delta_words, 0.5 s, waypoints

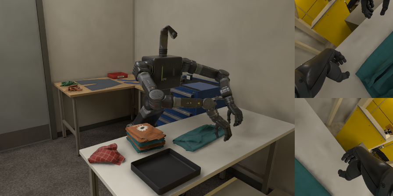R 459 601 1205, -1 100 1, 85 1 -53, 34, tips 14 22 124, 21 71 125, 4 71 126, -13 72 122, -28 73 109. L 602 604 1422, -1 100 0, -44 -1 90, 34, tips 14 -23 124, 21 -71 125, 4 -71 125, -13 -72 122, -27 -73 109. Base. Camera 1482, 0 29 96, 100 -2 0

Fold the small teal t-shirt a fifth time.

R left 9 up 6 away 4 tipright 1 close 1t500500500i500499500m500500500r500499500l500500500 L left 9 up 7 away 5 tipright 1 open 1t500500500i500501500m500501500r500500500l500500500 B506503500
